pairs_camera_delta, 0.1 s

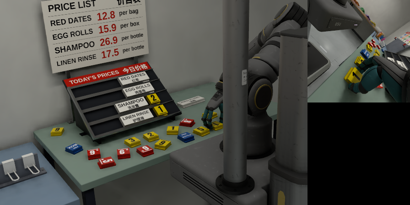R 220 76 1381, 7 94 34, -84 24 -48, 36, tips 13 15 104, 18 63 105, 3 64 105. Base. Camera 574, -7 -94 -34

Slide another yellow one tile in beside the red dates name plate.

position x=-7 y=-26 z=-2 rotation rx=+1.3 ry=+5.3 rz=+2.7 grip=-15 thumb thumb_x=+1 thumb_y=+15 thumb_z=-3 index index_x=+0 index_y=-10 index_z=-2 middle middle_x=+0 middle_y=-6 middle_z=-1
